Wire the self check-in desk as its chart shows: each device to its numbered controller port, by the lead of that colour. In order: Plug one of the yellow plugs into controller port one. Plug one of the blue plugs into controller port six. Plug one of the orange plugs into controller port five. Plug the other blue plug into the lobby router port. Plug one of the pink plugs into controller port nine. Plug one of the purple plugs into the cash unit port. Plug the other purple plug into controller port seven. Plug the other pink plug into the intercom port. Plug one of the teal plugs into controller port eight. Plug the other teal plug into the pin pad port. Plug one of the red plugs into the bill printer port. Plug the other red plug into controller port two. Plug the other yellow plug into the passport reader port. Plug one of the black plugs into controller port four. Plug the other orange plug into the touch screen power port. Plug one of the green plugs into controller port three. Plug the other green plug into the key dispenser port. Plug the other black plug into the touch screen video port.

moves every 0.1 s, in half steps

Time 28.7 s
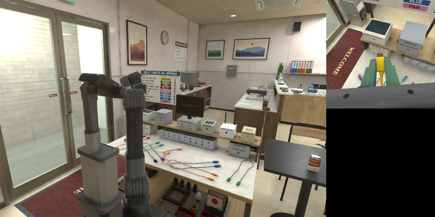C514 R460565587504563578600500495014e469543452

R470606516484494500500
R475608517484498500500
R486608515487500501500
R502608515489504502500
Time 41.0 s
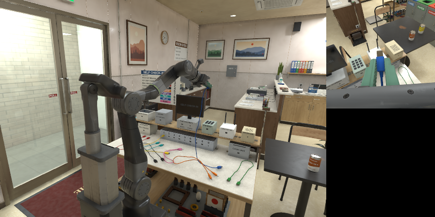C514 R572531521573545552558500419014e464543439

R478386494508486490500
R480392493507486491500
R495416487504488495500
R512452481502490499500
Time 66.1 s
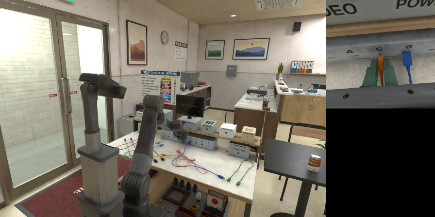C514 R547656594531577555587500451011e490558498

R510506517
hold
R505504509
hold
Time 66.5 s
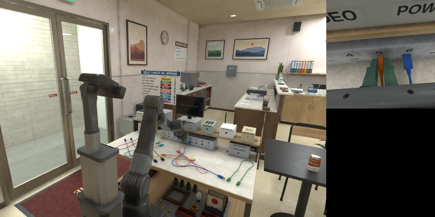C514 R548656595531577556587500451011e490558499

hold
R508506514
R510508517
hold
hold
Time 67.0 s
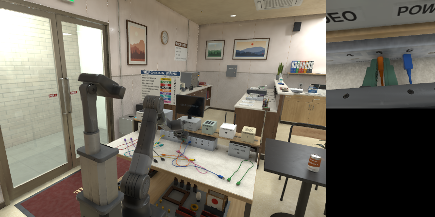C514 R548656595531577555587500451011e490559500

R504504507
R499500498
R497500495
hold
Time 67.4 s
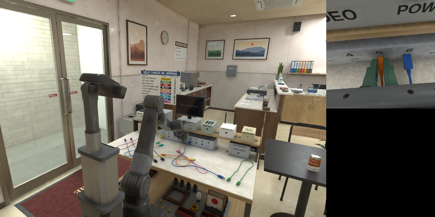C514 R548656595532577556587500451011e490558499

hold
E498500
E482500
E452500
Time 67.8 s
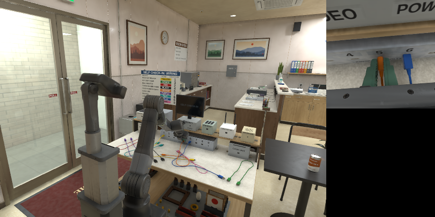C514 R548656595532576556587500451011e490558499

E418500
E392500
E380500
E387500
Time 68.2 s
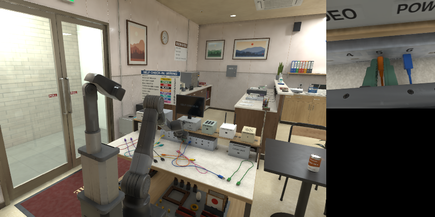C514 R548656595532576556587500451011e490558498

E411500
E446500
hold
hold
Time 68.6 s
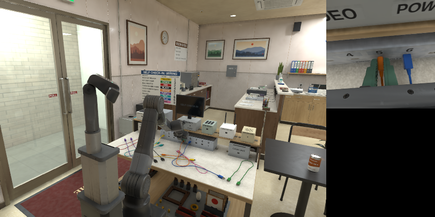C514 R548656595532576556587500451011e490558498

hold
hold
hold
hold
R497498495499500502515
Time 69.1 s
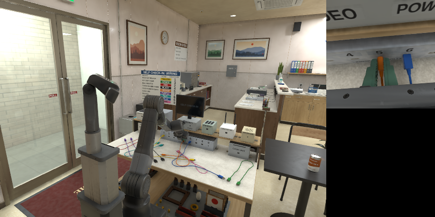C514 R548656595532576556587500451011e490558498

hold
hold
hold
hold
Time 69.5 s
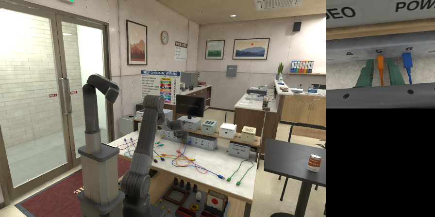C514 R548656595531577556587501451026e490558498

hold
R497494495
R488476479
R479456460
R478444443500506500500
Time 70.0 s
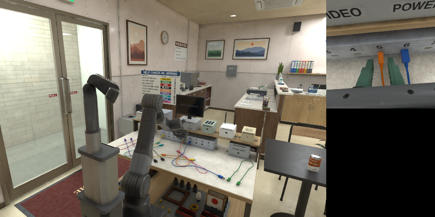C514 R545651591531577556587501451026e487555493

R486448431500512500500
R502464425500522500500
R521482425500532500500
R533498429498536499500
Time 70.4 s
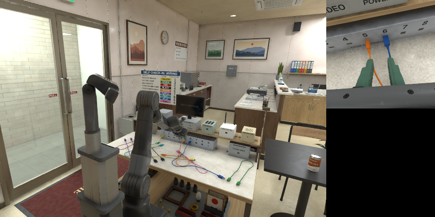C514 R546643575540577551578501438026e483549480

R535504434498536499500
R535506435500538500500
R536508434500538500500
R536508434501538498500
